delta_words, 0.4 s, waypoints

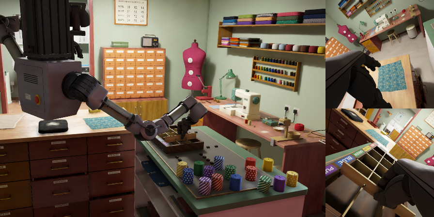R 124 570 1645, -8 99 10, -47 -13 88, 0, tips 15 40 123, 21 53 126, 5 52 124, -12 42 56, -28 40 51. L -573 167 1993, 0 100 0, -64 0 -77, 96, tips 15 12 123, 26 -105 124, 5 -106 125, -16 -106 122, -40 -102 103. Base. Camera 1545, 1 24 97, 100 -3 0

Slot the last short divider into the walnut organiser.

R down 4 tipaway 0t505532483i498480491m500486491r500500501l500500500 L right 0 B500500500
